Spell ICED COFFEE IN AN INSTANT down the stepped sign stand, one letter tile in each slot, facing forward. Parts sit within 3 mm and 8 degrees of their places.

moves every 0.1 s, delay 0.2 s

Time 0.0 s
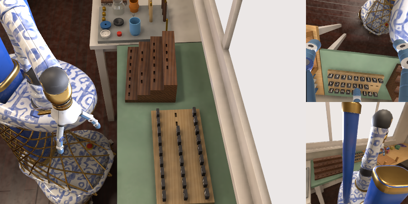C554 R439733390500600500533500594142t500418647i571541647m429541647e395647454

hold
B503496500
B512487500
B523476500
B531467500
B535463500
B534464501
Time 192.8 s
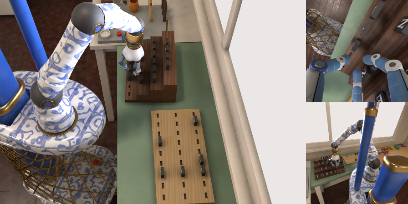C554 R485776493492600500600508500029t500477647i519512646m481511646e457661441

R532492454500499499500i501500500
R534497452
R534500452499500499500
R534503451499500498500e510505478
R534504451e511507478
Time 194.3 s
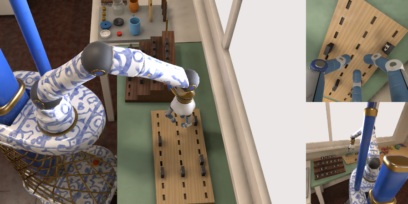C554 R535774422497600501600503504030t500477647i520512646m480512647e468671408

R532507454
R530511457
R523518467
R515522478
R508519490
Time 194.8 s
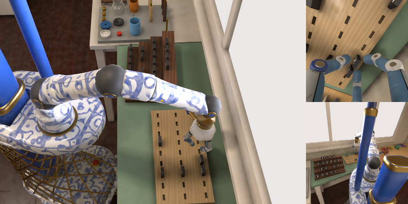C554 R552777397499600500600501504030t500477647i520512646m480512647e477685399

R503514497500499498500
R501507501
R499502501
hold
hold
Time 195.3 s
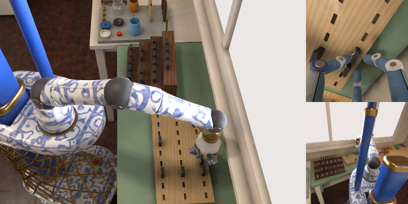C554 R556786391500600500600500505030t500477647i520512646m480512647e481693396

R501505500
R501510500
R500514500
R500515500t500504500i498499500m503498500e503508497
R500513500t500506500i496498500m505497500e503508497
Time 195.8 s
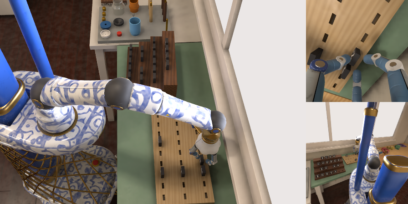C554 R556788391500600500600500505030t500477647i520512646m480512647e482694396

R500509500e502505498
R499504500t500506499i496498500m505497499e501502499
Rt500506499i496497500m505497499e501500500
Rt500501500i496497500m502499500
Rt500503498i497498498m503497498
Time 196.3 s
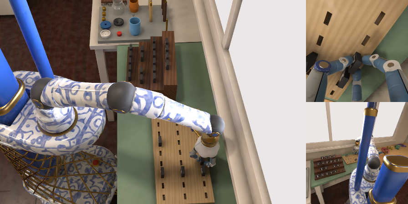C554 R556793391500600500600500505020t500483647i516510646m485509647e483697395

Rt500508496i492495495m508494495
Rt500513494i489492493m513491492
R500498500t500513494i490492494m512491493
R500492500t500513494i493493496m508491495
R500485501i496493497m503491497
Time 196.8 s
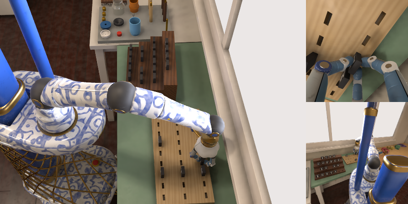C554 R556794391500600500600500505011t500484646i510508644m491508645e483696395

R497475505i497493497
R492469511500501501500i498492497m502490497
R482471522i493493495m507493495
R474479533
R467488541500500501500
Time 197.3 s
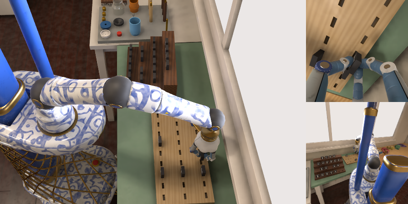C554 R554784393500600500600500505008t500484647i508507643m493507644e480690397

R465494545e482472515
R464497546500501502500e484476516
R464498546
R464498546500501503500
R464498546
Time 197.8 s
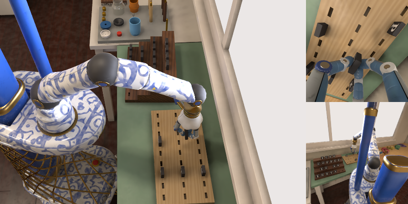C554 R538778414500600500600500504008t500484647i507507643m494507643e470674405

R464498547501501502500
R464498546501501502500
R464498546
R465499546500500502500
R464499547500501503500
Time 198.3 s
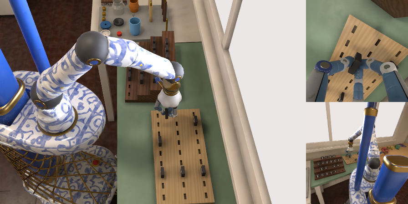C554 R519778438497600500600503502008t500484647i507507643m494507643e463664416

R464498547
R464498546501501502500i494493496m506491495
R463498546
R464498545501500502500
R464500546500500502500e496500518
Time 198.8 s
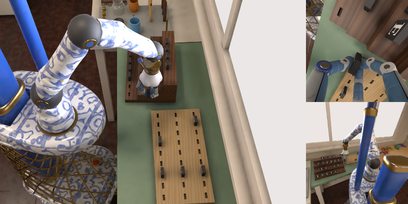C554 R501777462494600499600506501008t500484647i507507643m494507643e457660427

R467505542e501503518
R472512536
R482520523501501501500
R490525512
R497522504
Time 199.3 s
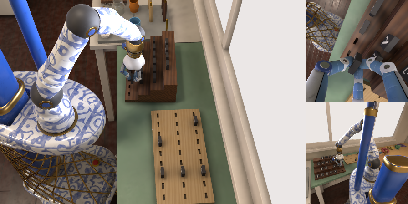C554 R484779484493600499600507500008t500484647i507507643m494507643e455660438

R499515501
R500507499
hold
hold
hold
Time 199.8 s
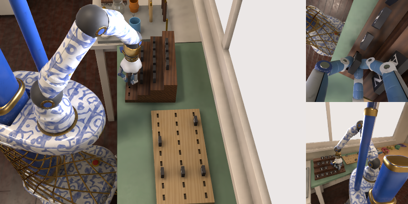C554 R481788487492600500600508500008t500484647i507507643m494507643e460664442

R500501500
R499502500
R499504500
R499505499
R500506499
R500506500
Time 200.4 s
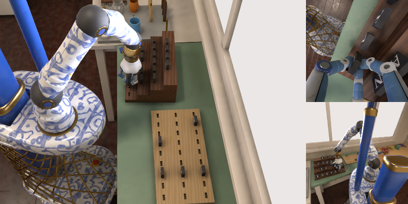C554 R481789487492600500600508500008t500484647i507507643m494507643e461664443

R500505500
R500505500i495492496m505491495
R500506500
hold
R500501500500500499500
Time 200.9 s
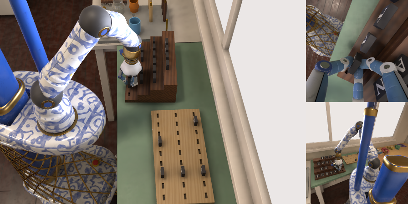C554 R481792487492600500600508500008t500484647i507507643m494507643e462666444

hold
hold
R500501500t500512494i495494496m505493496
Rt500505497i498497498m502496498
Rt500499500i501500500m499500500
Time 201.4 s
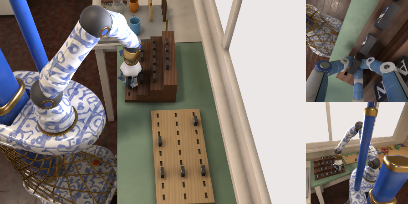C554 R481793487493600500600507500008t500484647i507507643m494507643e462666444

Rt500499500
Rt500499500i502501500m498501500
R500499500t500498500i502501500m498501500
R500493500t500497499i504502500m496502500
R500484499t500494500i508503502m491503502
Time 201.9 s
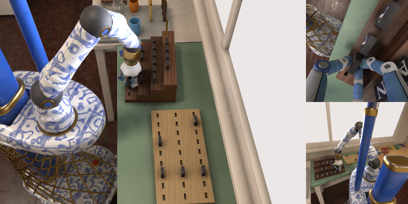C554 R481794487493600500600507500011t500482647i508508643m493508643e462666445

R502472496t500496500i508503503m491503503
R505465491i507502503m492502503
R509466482i505501502m495501502
R514471473m497500501
R520478462501499500500m498500500
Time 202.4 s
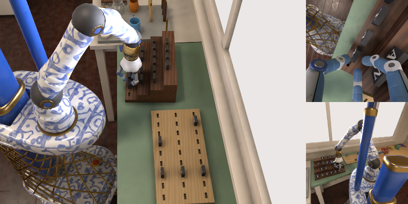C554 R482783485493600500600507500026t500477647i517511646m484511646e457661440

R524485454
R526492450
R527497449499500499500
R528500448499499498500
R527502447
